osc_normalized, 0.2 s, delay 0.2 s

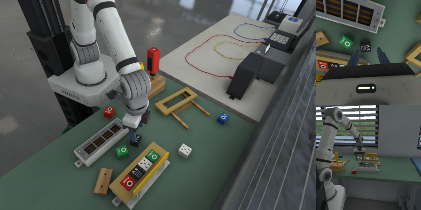R 482 -247 69, -1 1 -100, -12 99 2, 52. Camera 690 -591 631, -25 64 -72, 90 43 7

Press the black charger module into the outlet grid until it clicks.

[-0.003, -0.004, 0.002, 0.000, 0.000, 0.000, 0.05]
